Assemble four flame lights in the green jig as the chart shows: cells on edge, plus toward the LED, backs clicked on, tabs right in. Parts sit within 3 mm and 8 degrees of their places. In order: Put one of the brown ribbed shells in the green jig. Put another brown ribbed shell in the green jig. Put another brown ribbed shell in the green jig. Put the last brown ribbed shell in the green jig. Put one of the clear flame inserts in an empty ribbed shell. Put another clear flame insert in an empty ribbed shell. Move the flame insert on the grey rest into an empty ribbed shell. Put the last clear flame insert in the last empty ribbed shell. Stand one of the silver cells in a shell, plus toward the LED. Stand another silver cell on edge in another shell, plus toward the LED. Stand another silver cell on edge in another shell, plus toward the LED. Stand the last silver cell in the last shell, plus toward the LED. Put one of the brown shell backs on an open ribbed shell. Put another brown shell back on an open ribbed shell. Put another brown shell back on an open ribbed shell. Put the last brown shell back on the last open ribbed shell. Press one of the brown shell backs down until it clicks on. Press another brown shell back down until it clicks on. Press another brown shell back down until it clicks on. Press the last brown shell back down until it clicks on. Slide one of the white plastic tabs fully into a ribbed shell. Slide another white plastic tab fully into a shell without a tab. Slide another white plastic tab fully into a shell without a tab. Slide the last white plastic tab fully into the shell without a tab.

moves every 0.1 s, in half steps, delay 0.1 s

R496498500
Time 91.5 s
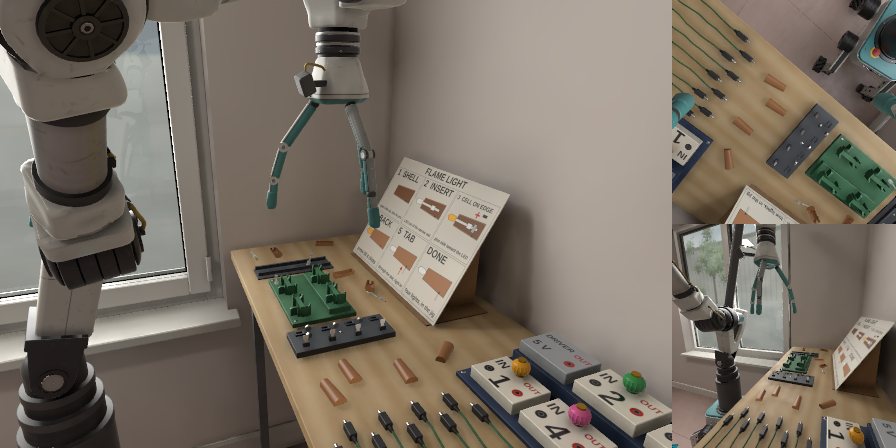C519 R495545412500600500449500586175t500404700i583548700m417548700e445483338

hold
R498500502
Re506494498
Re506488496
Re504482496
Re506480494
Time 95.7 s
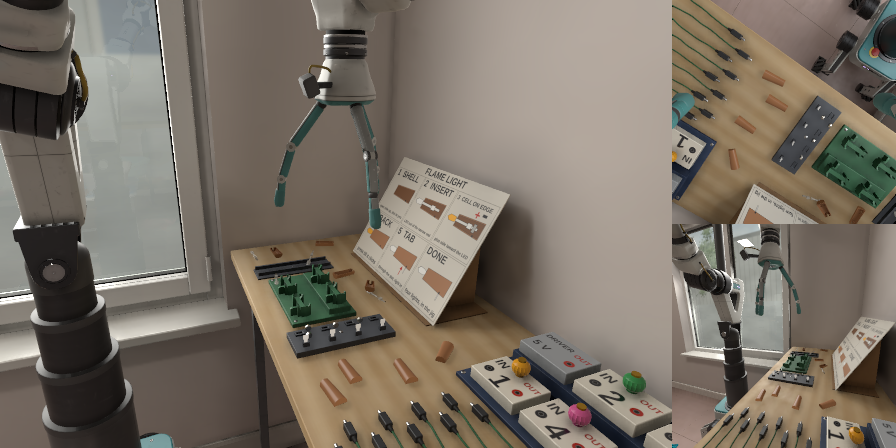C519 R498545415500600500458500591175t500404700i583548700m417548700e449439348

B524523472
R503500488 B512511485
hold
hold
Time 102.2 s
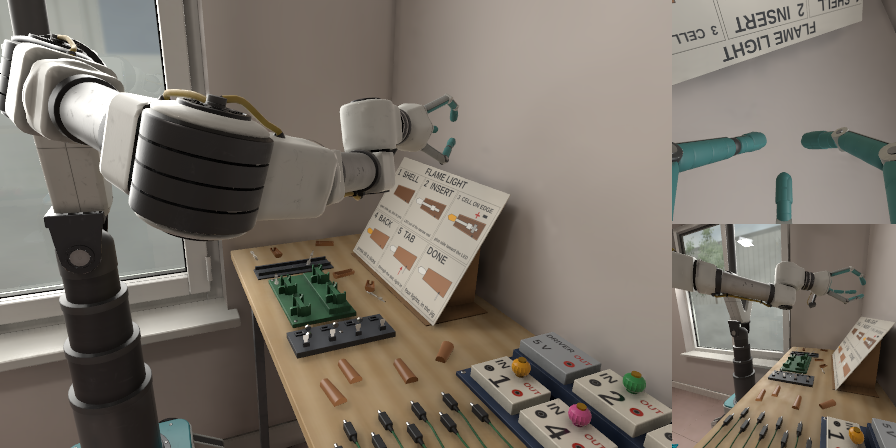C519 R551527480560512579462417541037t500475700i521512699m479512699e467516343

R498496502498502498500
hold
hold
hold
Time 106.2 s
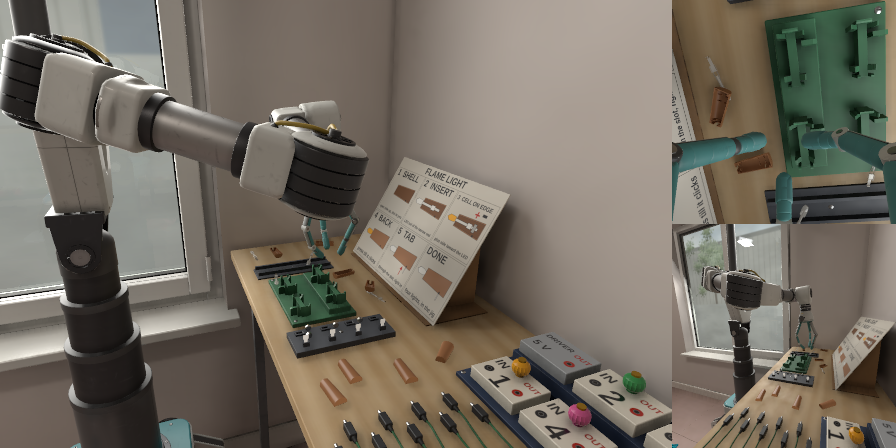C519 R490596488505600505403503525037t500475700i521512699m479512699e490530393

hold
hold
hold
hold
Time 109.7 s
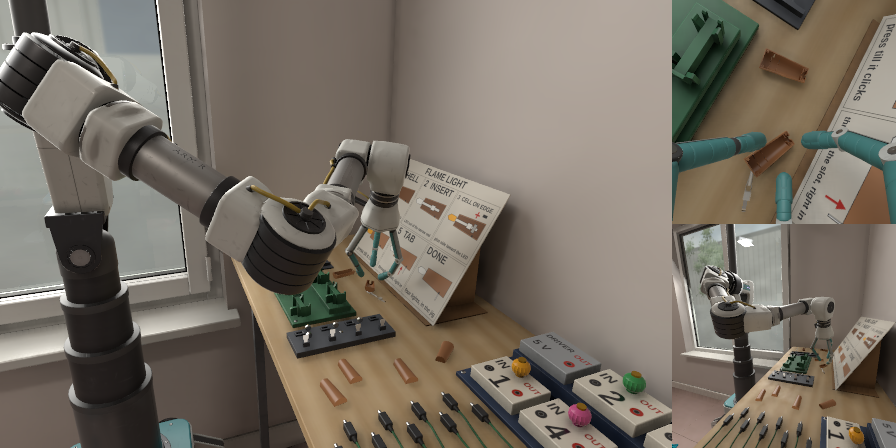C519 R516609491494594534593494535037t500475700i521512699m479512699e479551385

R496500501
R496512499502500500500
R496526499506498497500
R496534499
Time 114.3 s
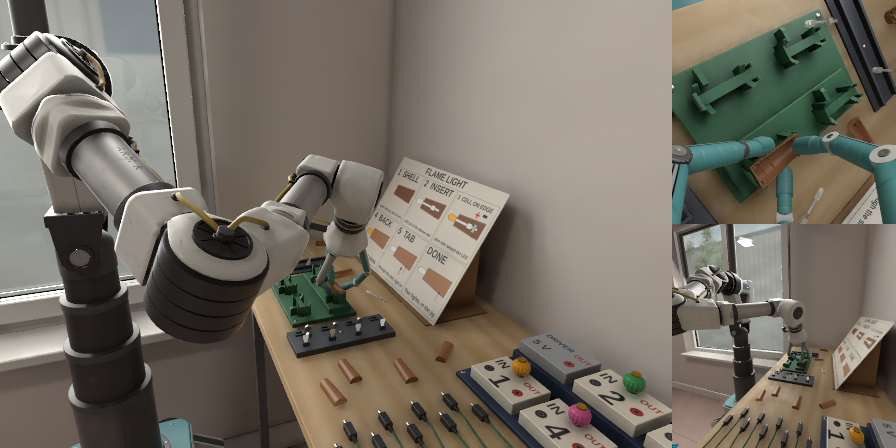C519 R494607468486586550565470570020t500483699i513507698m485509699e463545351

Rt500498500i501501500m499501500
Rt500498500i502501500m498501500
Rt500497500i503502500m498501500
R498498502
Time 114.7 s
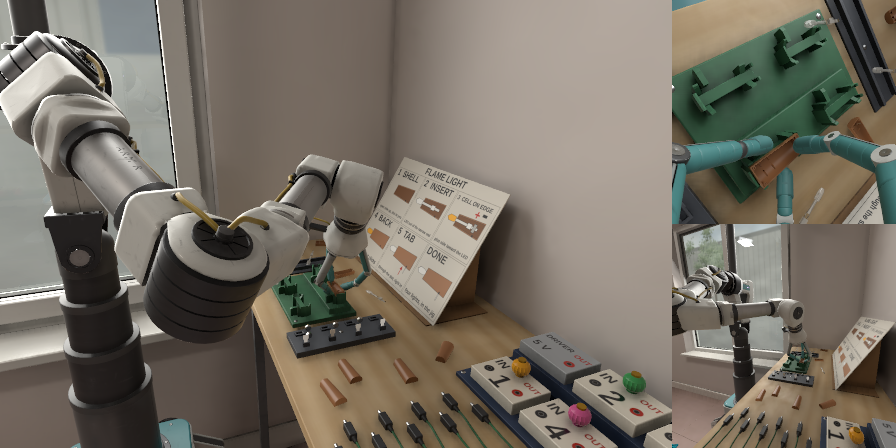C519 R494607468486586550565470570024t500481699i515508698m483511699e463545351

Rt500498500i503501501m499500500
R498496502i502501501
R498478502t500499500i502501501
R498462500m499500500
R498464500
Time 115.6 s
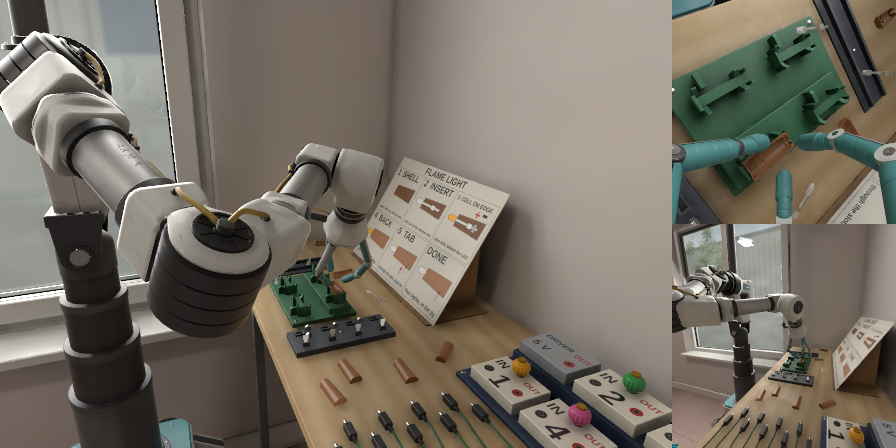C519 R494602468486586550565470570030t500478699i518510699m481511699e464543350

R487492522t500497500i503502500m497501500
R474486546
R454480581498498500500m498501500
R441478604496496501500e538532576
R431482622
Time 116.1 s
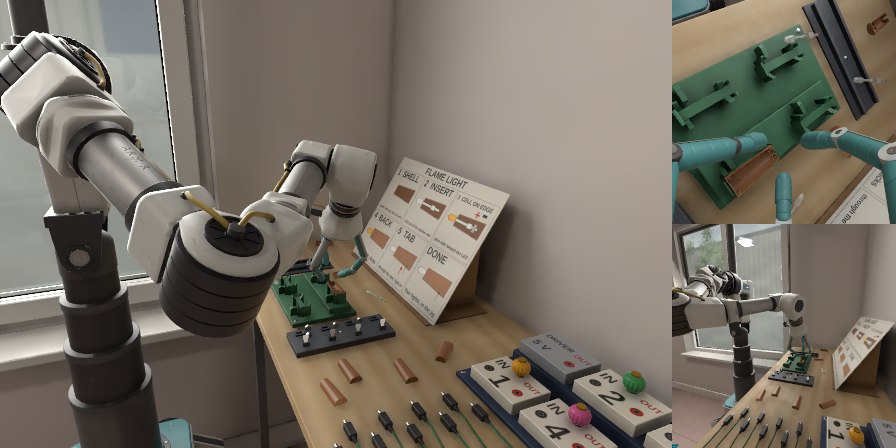C519 R491601475486586549565470570036t500475699i521512699m478512699e466546355

R426488631496496501500
R424494633
R423496633496496502500
R424496633
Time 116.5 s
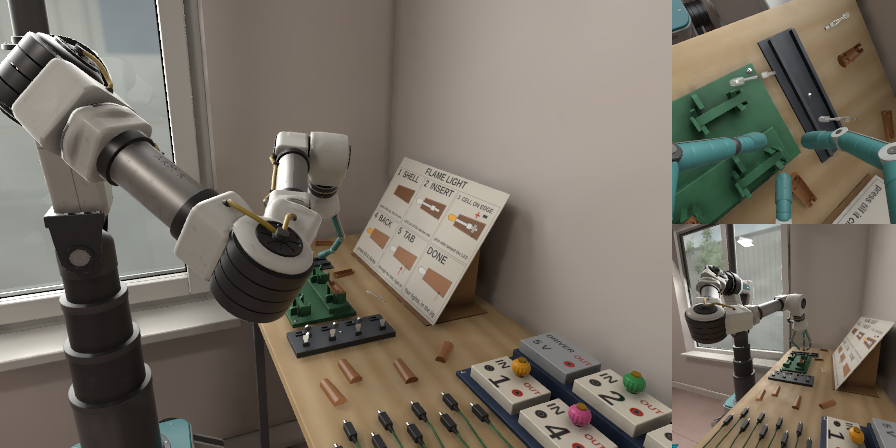C519 R479599496484587547563472573037t500475699i521512699m478512699e473554375

R425498635498496500500
R425506633498496500500
R426518629496496501500
R431536620
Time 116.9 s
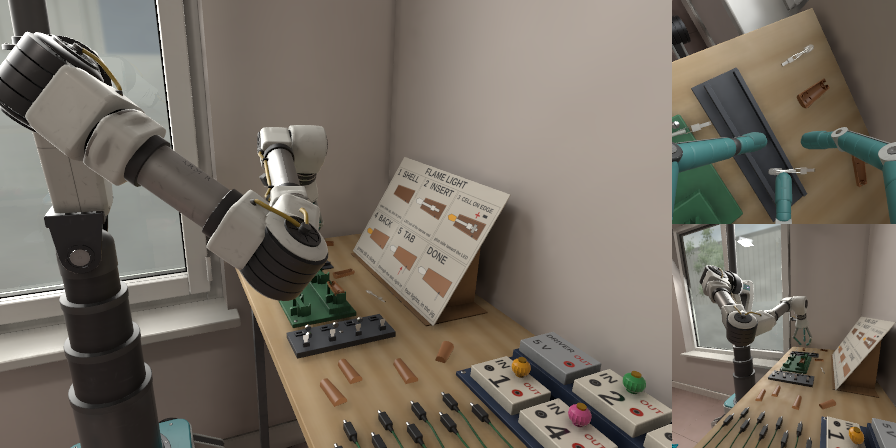C519 R466599520482588545562474575037t500475699i521512699m478512699e476560399

R438546609498498500500
R451548585
R464542561
R480528533500500500500
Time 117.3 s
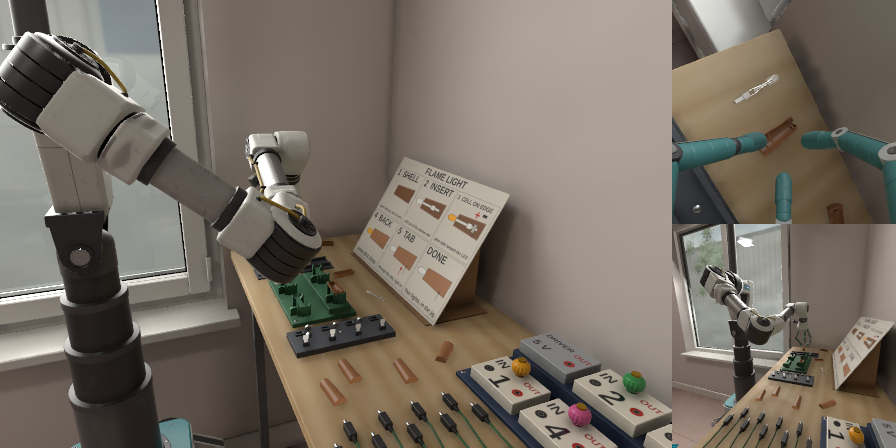C519 R455606539481588543560477576037t500475699i521512699m478512699e473564419

hold
hold
hold
hold
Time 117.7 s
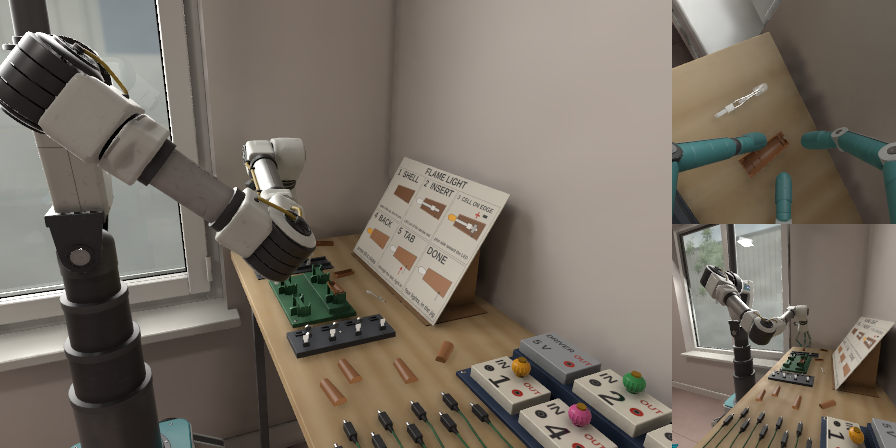C519 R453610543481588542560477576037t500475699i521512699m478512699e471566423

R496512499
R496528499500498500500
R498538498
R498536498
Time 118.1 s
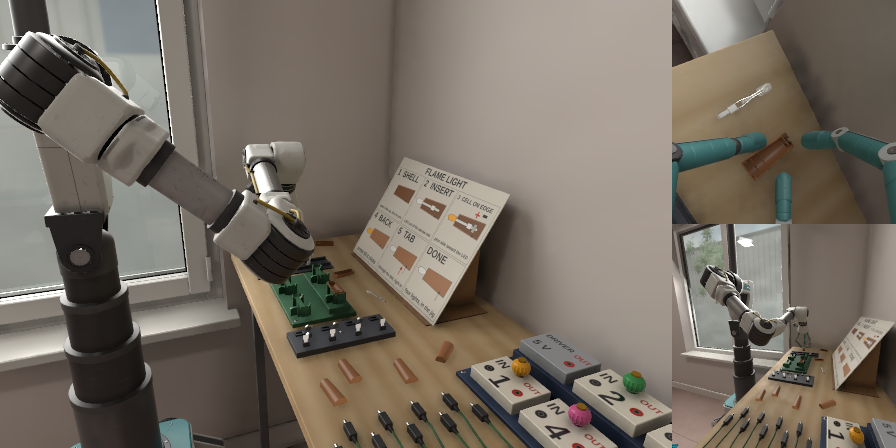C519 R453613543480588542560477576037t500475699i521512699m478512699e470567422

R498524500
hold
hold
hold
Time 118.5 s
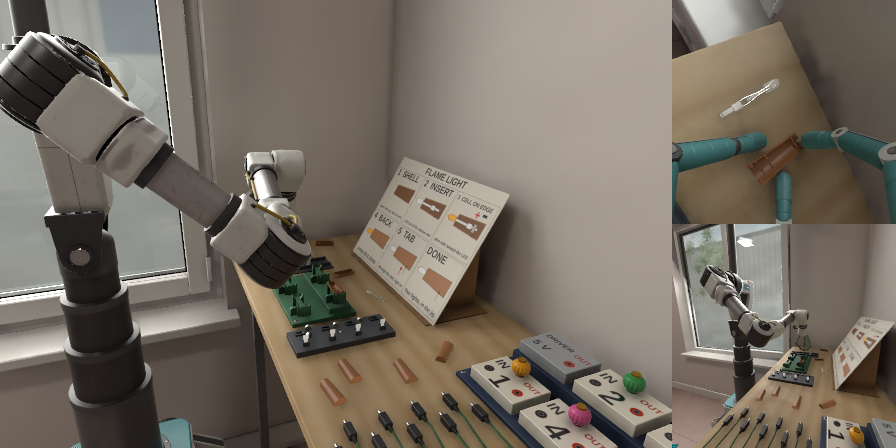C519 R453617542480588542560477577036t500476699i521512699m479512699e469568421

Rt500504500i496498500m504498500
hold
Rt500504500i496498500m504498500
Rt500504500i496498500m504498500
Rt500502499i497498499m503498499
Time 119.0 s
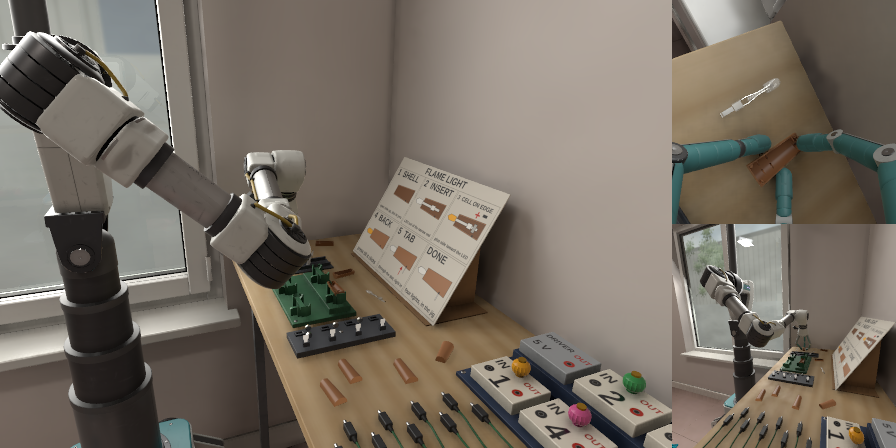C519 R453617542480588542560477577027t500480699i517510699m483510699e469568421

Rt500502499i497498499m503498499
Ri497498499
Rt500502500i498499500
R498486498e510490497
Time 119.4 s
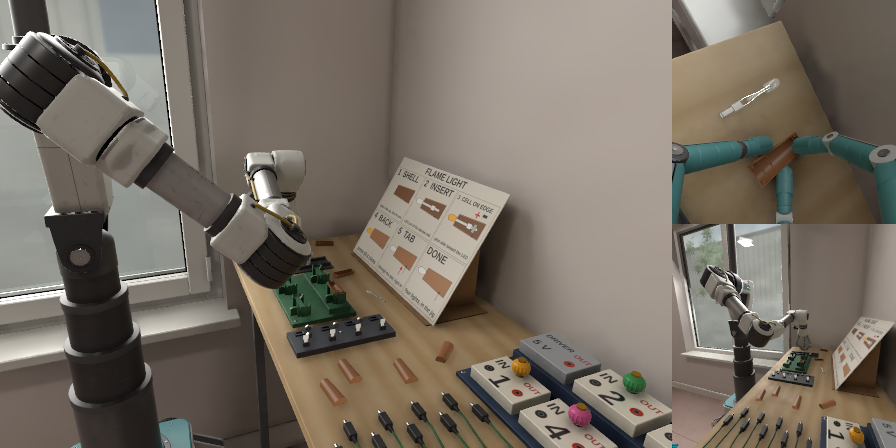C519 R453617542480588542560477577021t500482698i513507698m485509699e469568421

R499466496
R510438485
R522416465m502498500
R539410441500502500500
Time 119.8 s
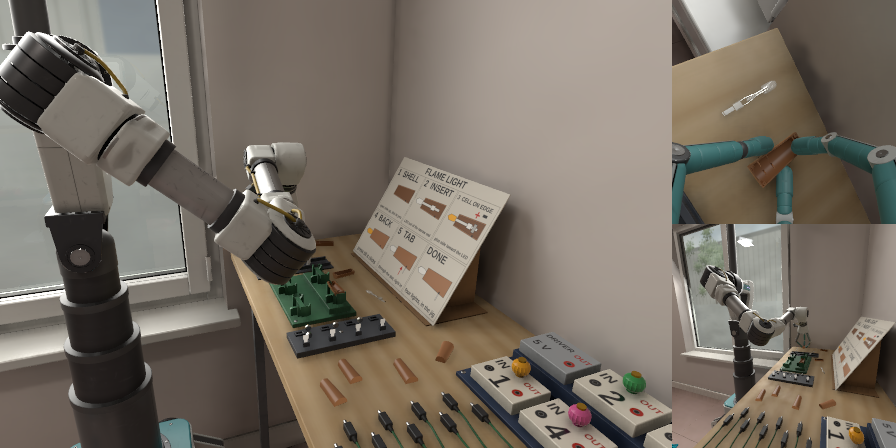C519 R454611541480588543560476577020t500482699i512507699m485509699e471566421

R552426417500504500500t500502500
R565450399
R572474386500504500500
R575490381498504500500
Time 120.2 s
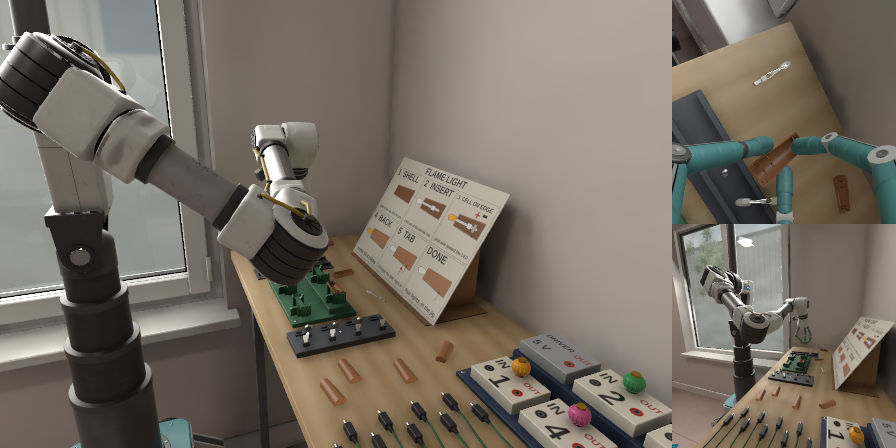C519 R463599526481588543561476575020t500483699i512507699m485509699e476560409

R575498379498504500500
R574502384498504500500
R570508388500504500500
R560516405500504500500
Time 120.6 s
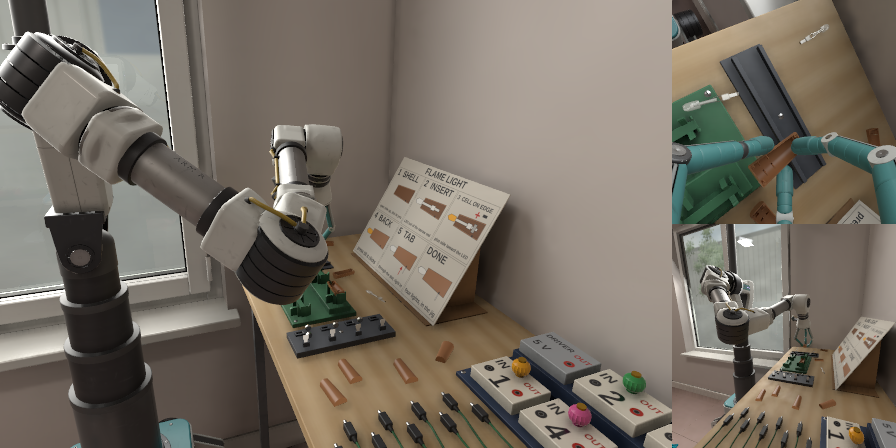C519 R477599505482588544563476574020t500483699i512507699m485509699e476556388

R547518425t500502500i499499500m502497499
R530516454498502500500
R515508476
hold
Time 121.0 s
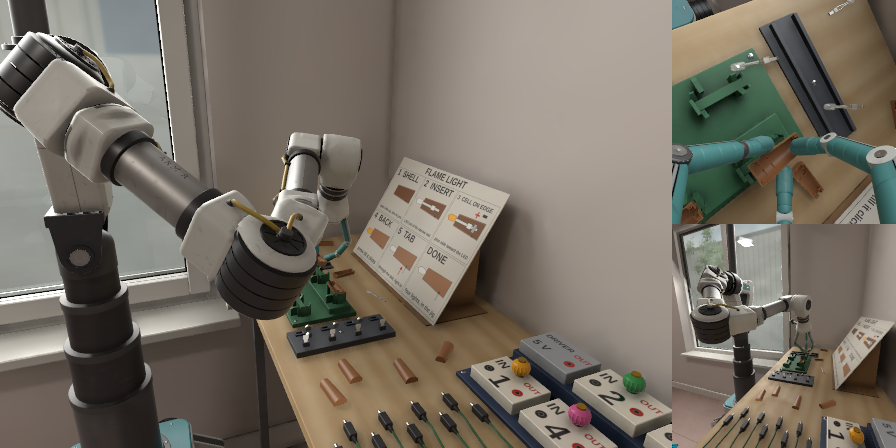C519 R485602493483588544565476573019t500483700i512506698m485509699e473553374

Ri501501500
Rm501498499
Rm500498500
R498504502500502500500t500501499
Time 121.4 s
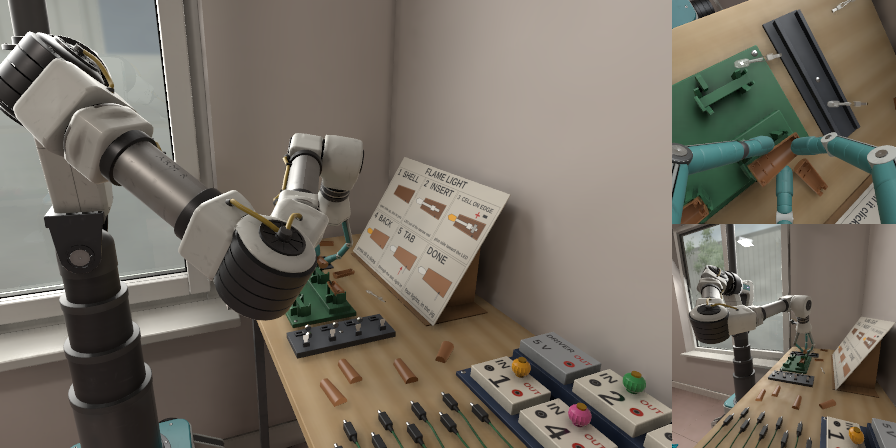C519 R486602492483588544565477573020t500483700i512507699m485509699e473553374

R498516500500504502500t500502499i499500500m502497499
R498526498i499499500m504497499
R498528498500504502500
R498522500
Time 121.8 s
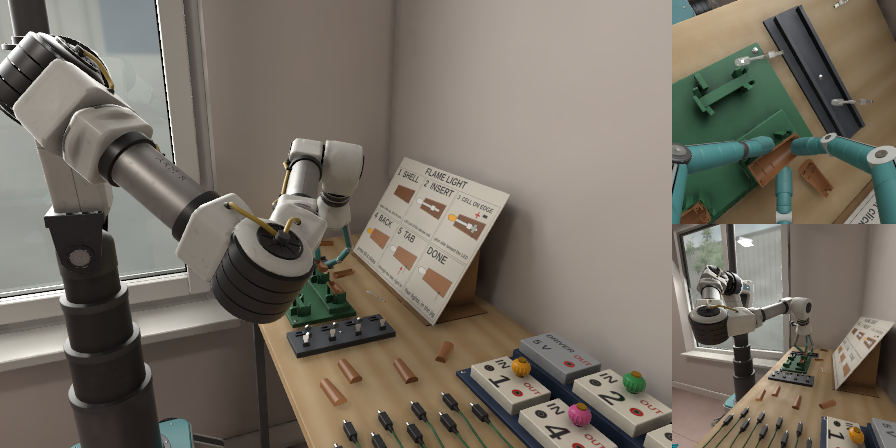C519 R486605492483588544566477571019t500483699i512507698m485509699e472554373

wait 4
Rt500501500m500499500
Rt500501500m500501500
Rt500499500i501501500m499501500
Rt500498500i502501500m498501500
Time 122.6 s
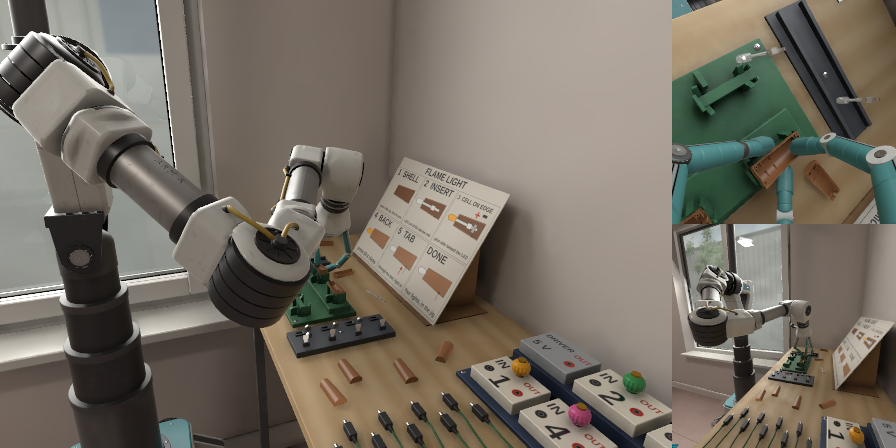C519 R486607492483588544567478571018t500483699i511506698m486509699e471555373

Rt500497500i503502500m498501500
Rt500496500i505503500m496501500
Ri505503501
hold
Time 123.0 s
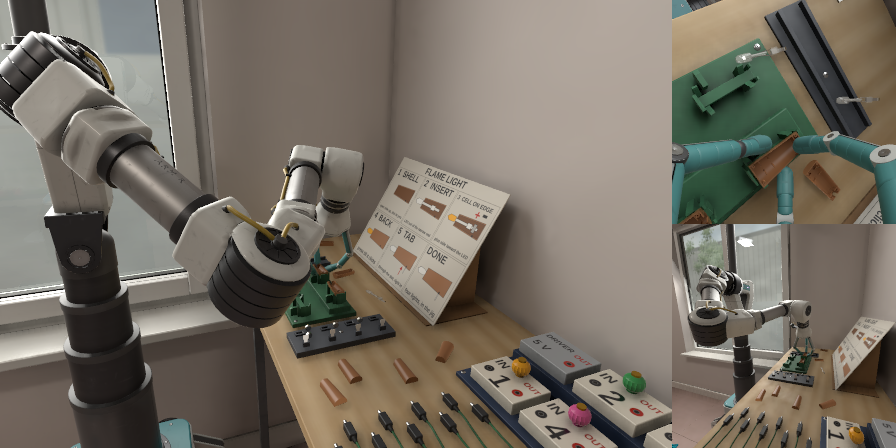C519 R486607492483588544567478571025t500480699i515509699m484510699e471555373

R498488500
R498468500m499500500e509482495
R498462500
R496472501
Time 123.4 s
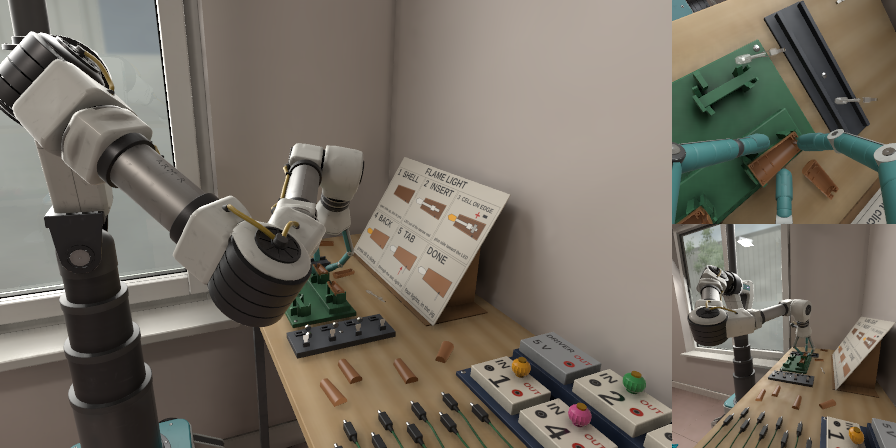C519 R486606492483588544567478571030t500478699i518510699m482511699e472554373

hold
hold
Ri501501500
R498498502
R501494506498506500500t500497500i503502500m497502500
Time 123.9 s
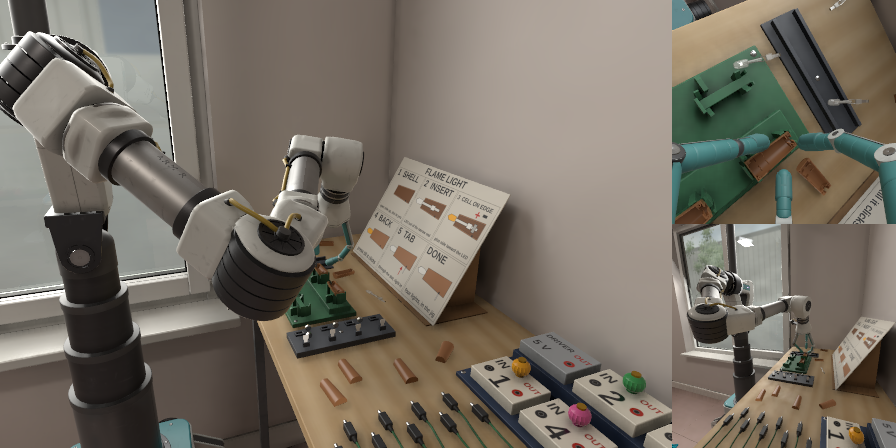C519 R486602492483588544567478571031t500478699i519511699m481511699e473553373

R503486510494518501500
R508480517490536499500m498501500
R513476524486554500500
R516480532486570498500
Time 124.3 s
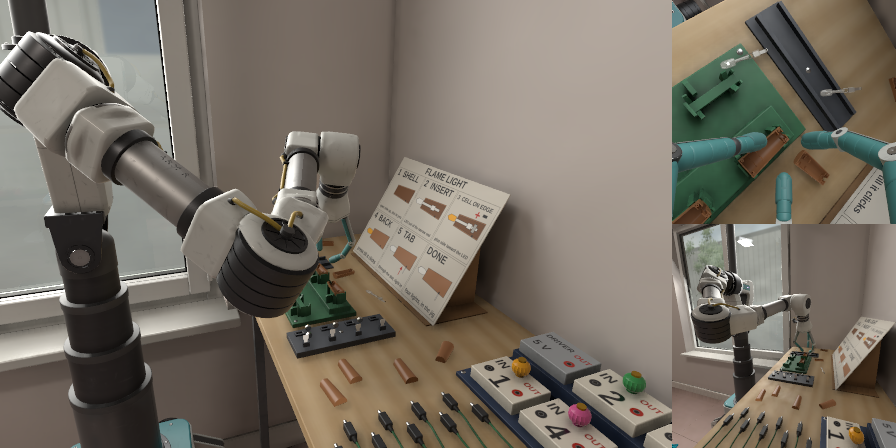C519 R487601493489590542576480562037t500475699i521512699m478512699e474553375

R519484538488578498500
R521492538489584495500
R521496538493586495500
R521502538499586494500
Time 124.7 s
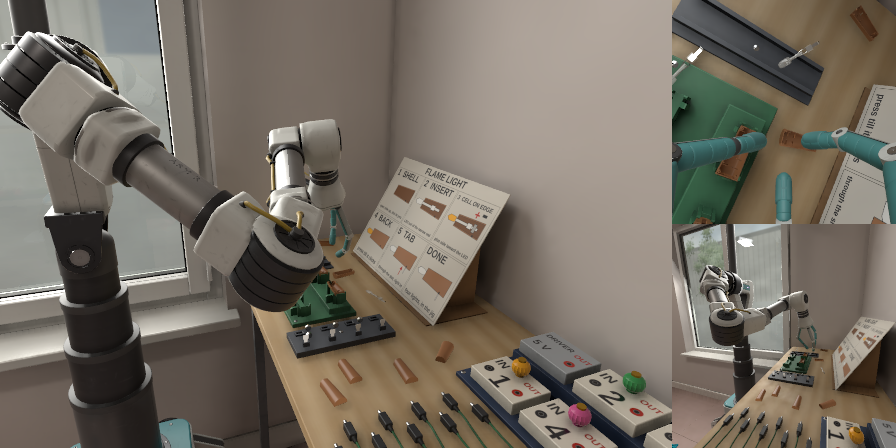C519 R493599499508593536596483523037t500475699i521512699m478512699e475557385

R521510538503584492500
R521524536507580489500e475546560
R519540534511574489500
R514552526511560491500
